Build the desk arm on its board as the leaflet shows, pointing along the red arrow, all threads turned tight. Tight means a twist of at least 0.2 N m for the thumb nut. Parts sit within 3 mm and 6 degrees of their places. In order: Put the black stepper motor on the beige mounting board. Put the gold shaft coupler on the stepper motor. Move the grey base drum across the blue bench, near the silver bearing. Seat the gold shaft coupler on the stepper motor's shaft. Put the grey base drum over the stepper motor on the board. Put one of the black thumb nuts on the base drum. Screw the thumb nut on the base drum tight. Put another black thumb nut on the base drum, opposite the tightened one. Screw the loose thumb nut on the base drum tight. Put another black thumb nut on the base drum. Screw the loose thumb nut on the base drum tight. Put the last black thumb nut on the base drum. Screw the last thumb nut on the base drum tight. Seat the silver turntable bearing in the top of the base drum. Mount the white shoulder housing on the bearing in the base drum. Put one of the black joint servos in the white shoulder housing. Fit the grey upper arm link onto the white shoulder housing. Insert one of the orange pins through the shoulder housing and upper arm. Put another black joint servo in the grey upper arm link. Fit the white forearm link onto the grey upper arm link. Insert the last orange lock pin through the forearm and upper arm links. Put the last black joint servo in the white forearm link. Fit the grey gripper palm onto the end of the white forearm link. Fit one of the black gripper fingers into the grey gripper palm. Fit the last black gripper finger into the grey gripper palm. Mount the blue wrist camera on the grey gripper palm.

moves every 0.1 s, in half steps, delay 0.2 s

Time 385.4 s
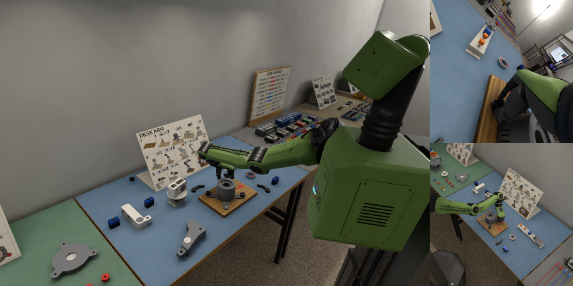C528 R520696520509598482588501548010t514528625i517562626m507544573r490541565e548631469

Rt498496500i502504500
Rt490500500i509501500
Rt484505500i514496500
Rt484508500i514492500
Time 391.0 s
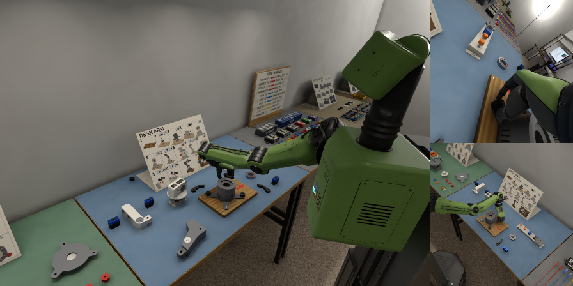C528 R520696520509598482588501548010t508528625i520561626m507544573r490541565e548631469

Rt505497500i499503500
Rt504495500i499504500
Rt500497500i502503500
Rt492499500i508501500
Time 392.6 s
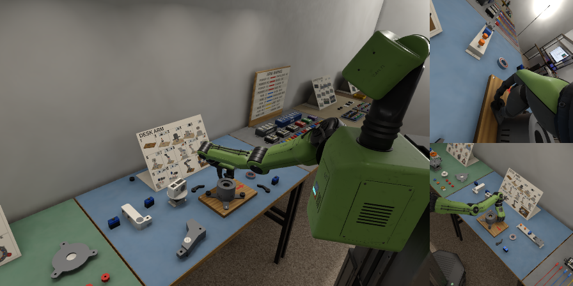C528 R520696520509598482588501548006t504530625i527558626m507544573r490541565e548631469

Rt512512496i494490496
Ri496489496
Rt509514496
Rt504498500i498502500
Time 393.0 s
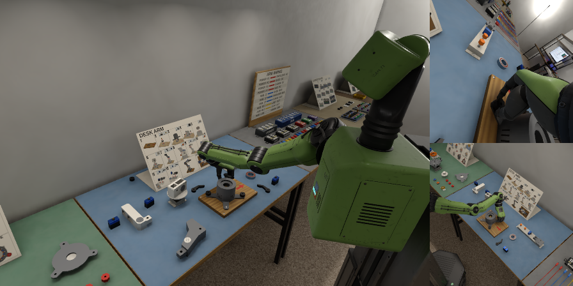C528 R520696520509598482588501548010t511528625i519562626m507544573r490541565e548631469

Rt503495500i499505500
Rt501495500
Rt495497500i505503500
Rt487501500i511499500
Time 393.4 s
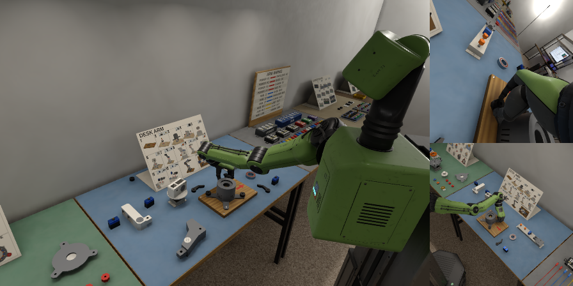C528 R520696520509598482588501548012t515527625i516564626m507544573r490541565e548631469

Rt484506500i515494500
Rt487509500i511492499
Rt496510500i504491499
Rt505512500i497489498
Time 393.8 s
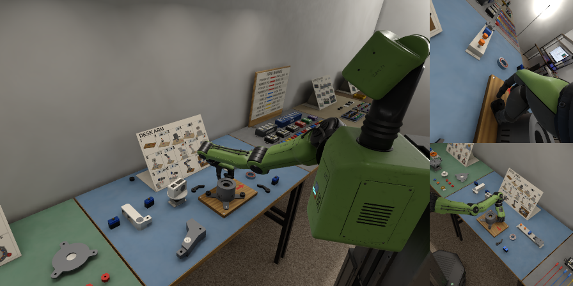C528 R520696520509598482588501548015t505525625i526565626m507544573r490541565e548631469

Rt510513499i493487497
Rt512508499i494491497
Ri494492497
Rt511507498i494492496
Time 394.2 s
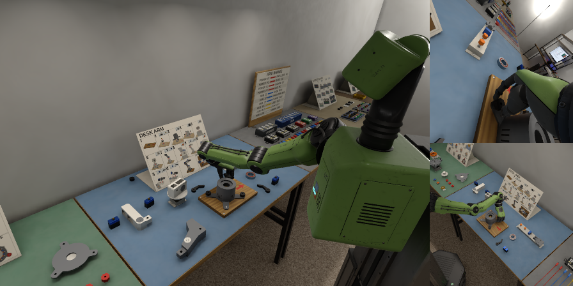C528 R520696520509598482588501548002t501533625i529556625m507544573r490541565e548631469

Rt511508498i494492496
Rt512509498i494492496
Rt512510497i494491496
Rt512511497i494491496
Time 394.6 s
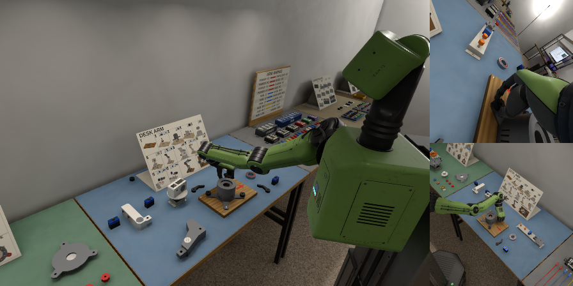C528 R520696520509598482588500548006t505530625i526558625m507544573r490541565e548631469

Rt511512496i495489496
Rt510513496
Rt505499500i497501500
Rt504496500i498504500
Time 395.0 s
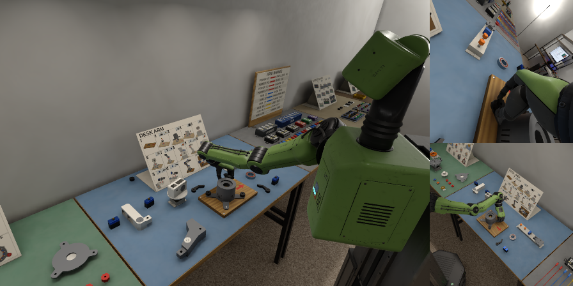C528 R520696520509598482588501548010t511528625i519562626m507544573r490541565e548631469

Rt503495500i499505500
Rt498496500i503504500
Rt490500500i509501500
Rt484505500i514496500
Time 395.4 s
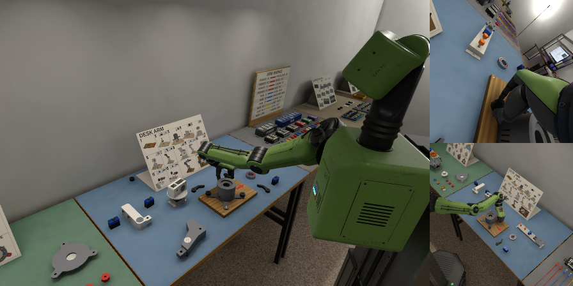C528 R520696520509598482588501548014t516525625i515565626m507544573r490541565e548631469

Rt485508500i514493500
Rt492509500i507492499
Rt502510500i499490498
Rt509513499i494487497
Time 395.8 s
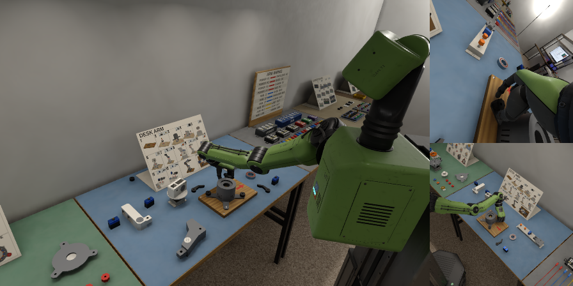C528 R520696520509598482588501548012t502527625i529564626m507544573r490541565e548631469

Rt510512499i493488497
Rt511507499i495492497
Ri494492497
Rt511507498i494492496
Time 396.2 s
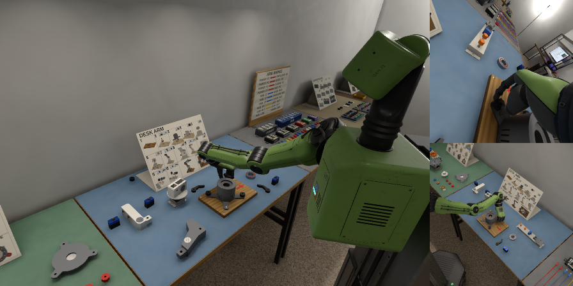C528 R520696520509598482588501548001t502534625i529556625m507544573r490541565e548631469

Rt512508498i494492496
Rt512510497i493492496
Rt513511497i494491496
Ri494490496
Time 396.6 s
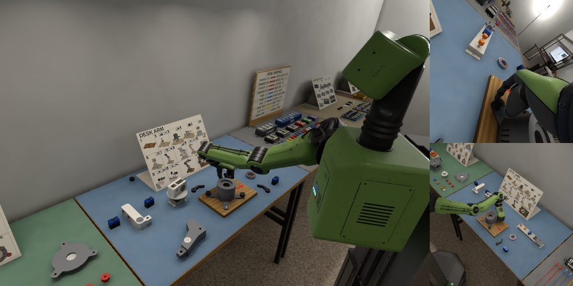C528 R520696520509598482588500548006t505530625i525559626m507544573r490541565e548631469

Rt511513496
hold
Rt505498500i498503500
Rt504495500i499505500
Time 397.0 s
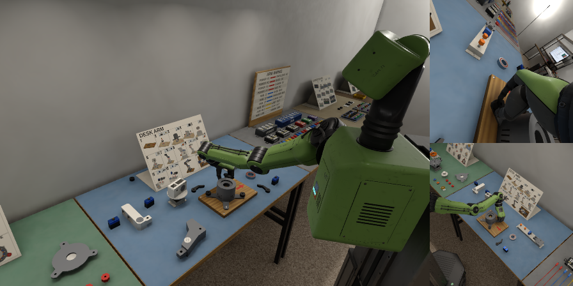C528 R520696520509598482588501548011t512527625i516562626m507544573r490541565e548631469

Rt500495500i500505500
Rt493498500i506502500
Rt486503500i512498500
Rt484507500i515494500
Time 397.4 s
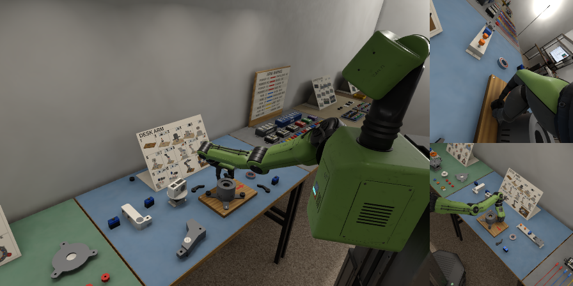C528 R520696520509598482588501548016t517524625i515566626m507544573r490541565e548631469

Rt489508500i511492500
Rt498510500i503491499
Rt506512499i495488497
Rt510513498i492487496
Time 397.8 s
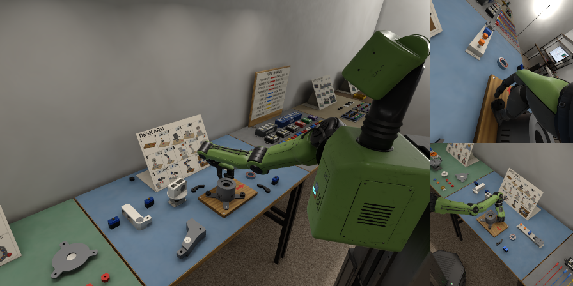C528 R520696520509598482588501548010t500528625i530562626m507544573r490541565e548631469

Rt511508499i494491497
Rt511508499
Rt512508499i495492497
Rt512509498i494492496
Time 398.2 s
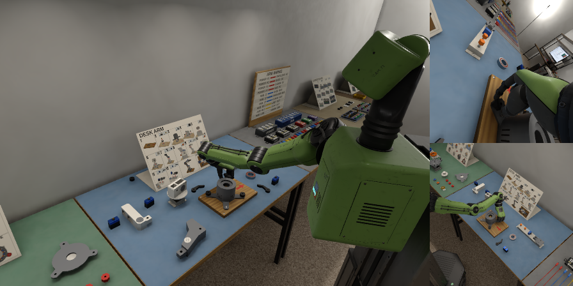C528 R520696520509598482588501548003t502533625i528557625m507544573r490541565e548631469

Rt513509498i493492496
Rt513510497i493491496
Rt513512497i494490496
Rt512513496i495489496
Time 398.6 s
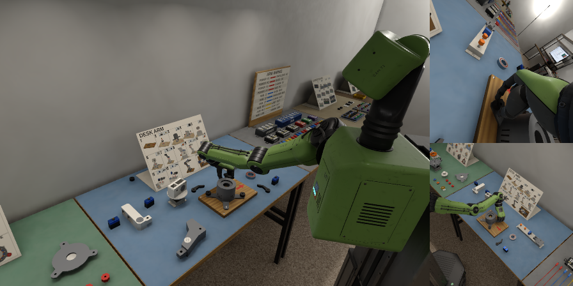C528 R520696520509598482588500548007t505530625i524560626m507544573r490541565e548631469

hold
Rt506499500i498502500
Rt504496500i499505500
Rt502496500
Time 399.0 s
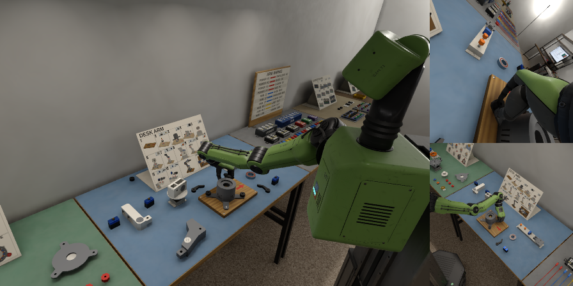C528 R520696520509598482588501548011t513527625i516562626m507544573r490541565e548631469

Rt496497500i504503500
Rt488501500i510499500
Rt484505500i515495500
Rt485508500i513493500
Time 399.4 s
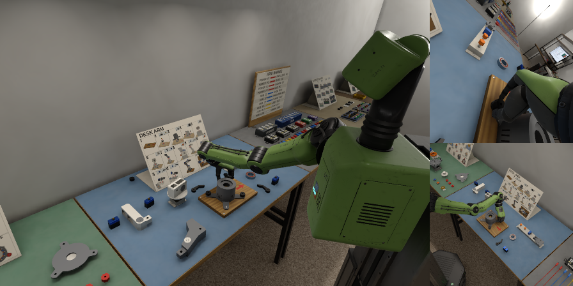C528 R520696520509598482588501548017t516523625i516567626m507544573r490541565e548631469

Rt494509499i506492499
Rt504511499i498489498
Rt510513499i493487497
Rt512508500
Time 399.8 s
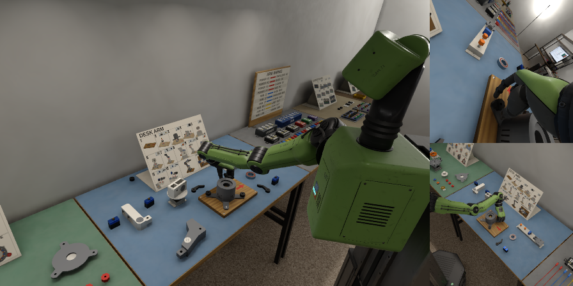C528 R520696520509598482588501548007t499530625i531560626m507544573r490541565e548631469

Ri494491497
Rt511508499i494492496
Rt511508498i493492496
Rt513509498i493492496
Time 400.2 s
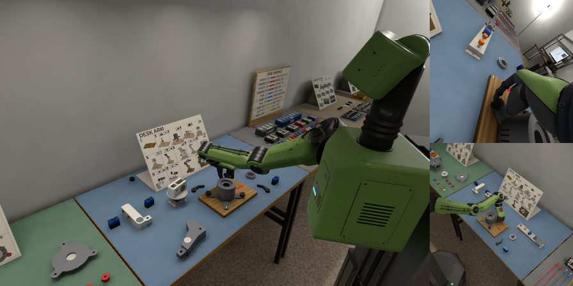C528 R520696520509598482588501548003t502532625i529557626m507544573r490541565e548631469

Rt513510497i493491496
Rt513511497i494490496
Rt513512497i495489496
Rt511513496
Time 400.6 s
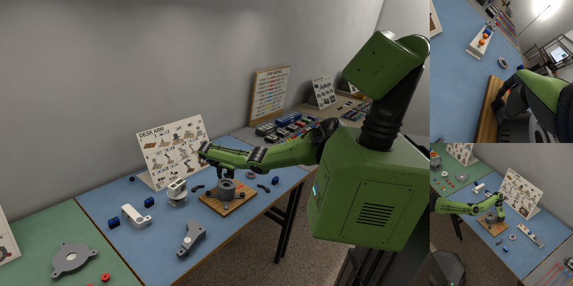C528 R520696520509598482588501548008t506529625i522561626m507544573r490541565e548631469

Rt507513496i499488496
Rt505507498i500493498
Rt504499500i499502499
Rt504495501i499505500
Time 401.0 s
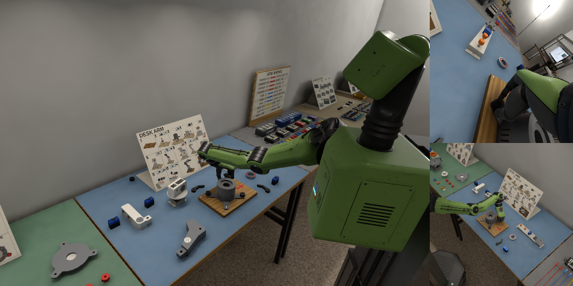C528 R520696520509598482588501548011t512527625i516563626m507544573r490541565e548631469

Rt504496500
hold
Rt500499500i501501500
Rt499499500
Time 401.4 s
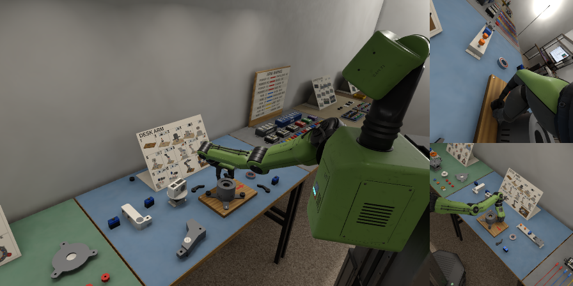C528 R520696520509598482588501548016t516524625i515566626m507544573r490541565e548631469

Rt500501500i500501500
Rt499501500m499500501
Rt499502500i499502500
Rt499501500
R498502500500508500500t499499500i500503500
R496502500500520500500
R496502498500518500500
R498500498500510500500
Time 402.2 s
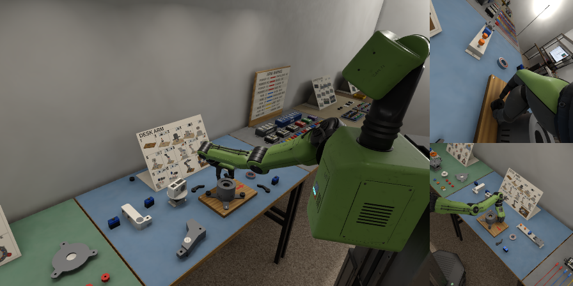C528 R520696520509598482588501548018t515524625i515569626m506544574r490541565e547630469

hold
hold
hold
hold
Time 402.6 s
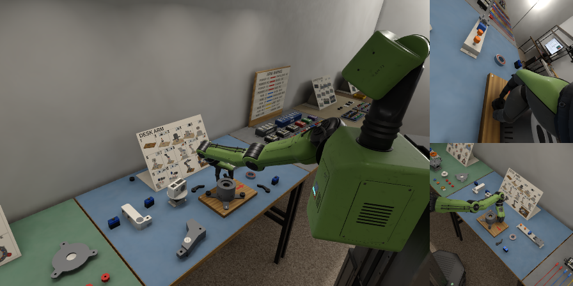C528 R519696520507598481592501538020t515523625i515571626m506544574r490541565e544627469

Rt500507500i500493500
R500500500
Ri500493500
Rt500505500i500495500
Rt500504499i500494499
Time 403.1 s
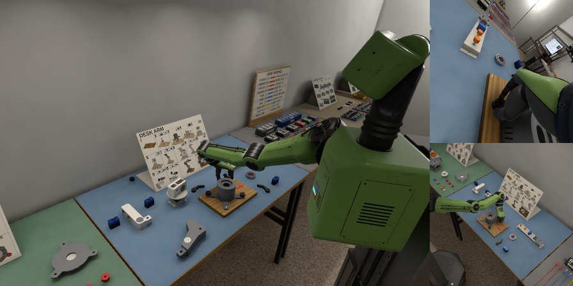C528 R519696520507598481592501539012t515528625i515566626m506544574r490541565e544627469

Rt501508498i502490497m500500498r500500499
Rt501512496i502486495m500500497r500500497
Rm500500497
Rm500500497r500500497
Rm500500497r500500497
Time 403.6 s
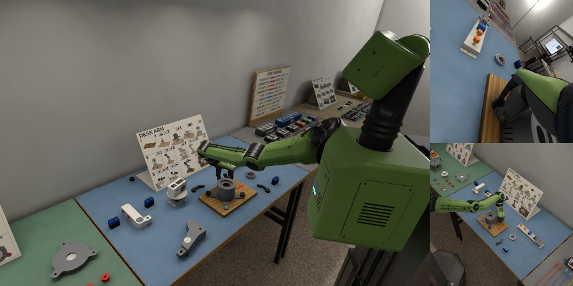C528 R520696520507598481592501538010t515529625i515564626m506544572r490541564e544627469

Rm500500497
Rm500500497r500500497
hold
Rm500500497r500501497
hold
Rm500500497r500501498
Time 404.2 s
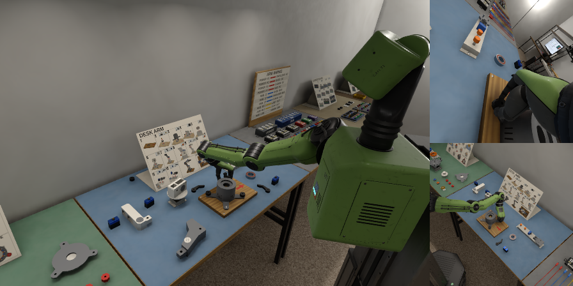C528 R520696520507598481592501538010t515529624i515564625m506544567r490541559e544627469

hold
Rm500501498r500501499
hold
hold
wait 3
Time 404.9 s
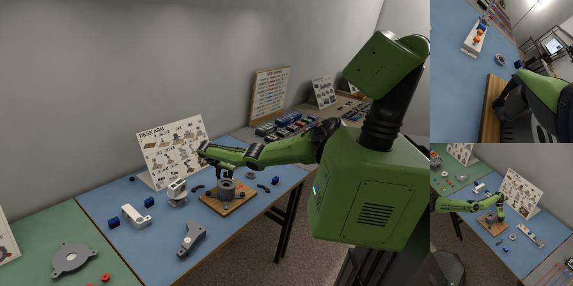C528 R520696520507598481592501538011t515529624i515565626m506545563r490543556e544627469

Rt501509498i502491498m500500501r500500501
Rt500498500i500502500m500500502r500499502
Rt499495500i500505500m500500503
Rt495496500i505503500r500499502
Rt489500500i511499500m500500502r500500502
Rt485505500i514495500m500500502r500500502
Rt487507500i511493500r500500502
Rt496509500i504492499m500500502
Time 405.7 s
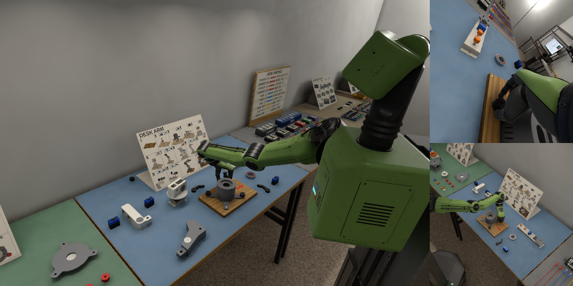C528 R519696520507598481592501539016t510526624i520568626m506545566r490542559e544627469

Rt505511499i497489498r500500501
Rt510513499i493487497r500500501
Rt511508499i494490497
Rt511508499i495491497m500500501
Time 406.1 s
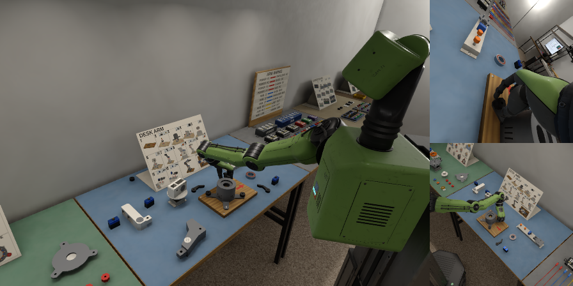C528 R519696520507598481592501539005t499533625i530560625m506545568r490542561e544627469

Ri495491497
Rt511509498i494492496
Rt512509497i494491496r500500501
Rt513510497i494491496
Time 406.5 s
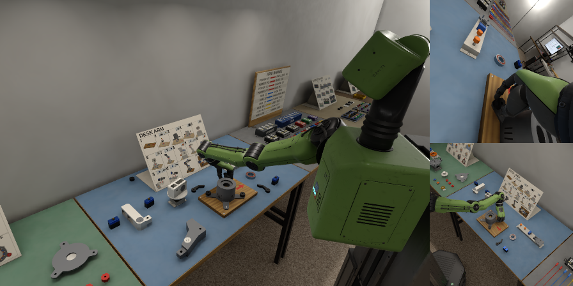C528 R520696520507598481592501539004t503533625i527560626m506545569r490542561e544627469

Ri494490496
Rt512512496i495489496
Rt511513496
Rt506499500i497500500
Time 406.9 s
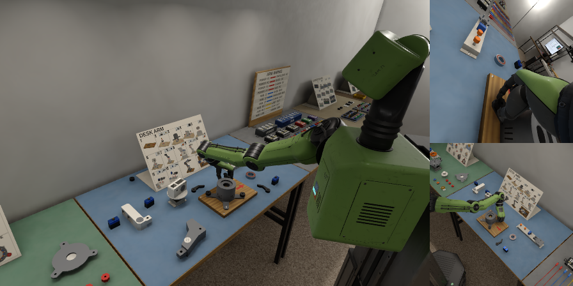C528 R519696520507598481592501539009t508530625i521564626m506545569r490542562e544627469

Rt503497500i498503500
Rt502495500i499504500
Rt497497499i502503499
Rt491499500i508500500
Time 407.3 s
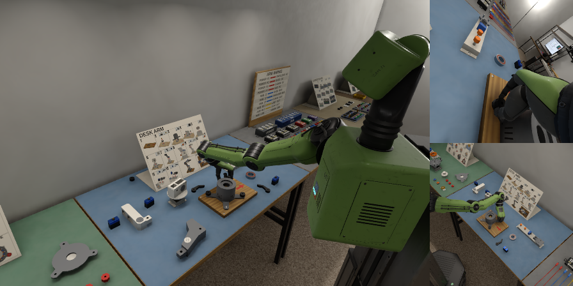C528 R519696520507598481592501539012t514529625i516566626m506545569r490542562e544627469

Rt486504500i513496500
Rt486507500i513493500
Rt493509500i508492499
Rt502510500i500491499
